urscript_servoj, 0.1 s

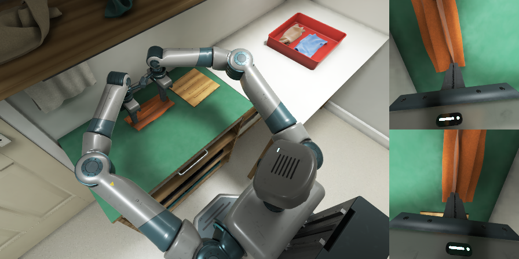R joints 109 15 -104 64 110 -89 -42, 731 -90 48, 1 0 -100, 100 -1 1, 3. L joints 103 17 -92 69 100 -96 -39, 718 93 48, 1 0 -100, -100 1 -1, 2. Torso joints 458. Base. Camera 101 275 903, 38 -36 -85, -68 -74 0
servoj([1.8959, 0.2547, -1.8171, 1.1214, 1.9151, -1.5601, -0.7380]) # right
rq_move(250) # right
servoj([1.7963, 0.3007, -1.5991, 1.1957, 1.7497, -1.6786, -0.6765]) # left
rq_move(251) # left
set_torso([0.458])
set_base([0.000, 0.000, 0.0000])

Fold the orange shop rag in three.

servoj([1.8852, 0.2445, -1.8172, 1.0918, 1.9093, -1.5605, -0.7560]) # right
rq_move(244) # right
servoj([1.7890, 0.2923, -1.6008, 1.1719, 1.7432, -1.6757, -0.6930]) # left
rq_move(249) # left
